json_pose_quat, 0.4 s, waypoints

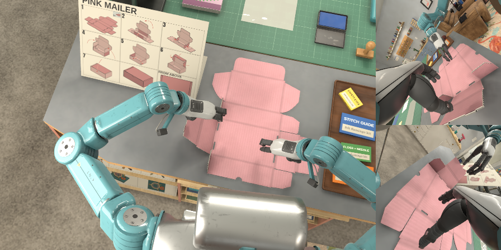R 438 -113 57, 20 -10 -97, 18 98 -7, 96, tips 16 -13 123, 21 106 124, 4 107 125. L 472 142 137, 23 -11 -97, -18 97 -15, 69, tips 15 -5 124, 21 -89 125, 4 -89 125. Base. Camera -19 97 1283, 37 8 -93, 22 -97 1
{"right": {"position": [0.438, -0.113, 0.057], "rotation": [0.105, 0.085, 0.990, -0.043], "gripper": 0.096, "thumb": [0.016, -0.013, 0.123], "index": [0.021, 0.106, 0.124], "middle": [0.004, 0.107, 0.125]}, "left": {"position": [0.472, 0.142, 0.137], "rotation": [0.108, -0.097, 0.987, -0.064], "gripper": 0.069, "thumb": [0.015, -0.005, 0.124], "index": [0.021, -0.089, 0.125], "middle": [0.004, -0.089, 0.125]}, "base": [0.000, 0.000, 0.000]}

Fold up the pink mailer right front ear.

{"right": {"position": [0.394, -0.206, 0.049], "rotation": [0.096, 0.077, 0.986, -0.108], "thumb": [0.016, -0.012, 0.123], "middle": [0.004, 0.106, 0.125]}, "left": {"position": [0.472, 0.049, 0.107], "rotation": [0.106, -0.093, 0.990, -0.022]}}
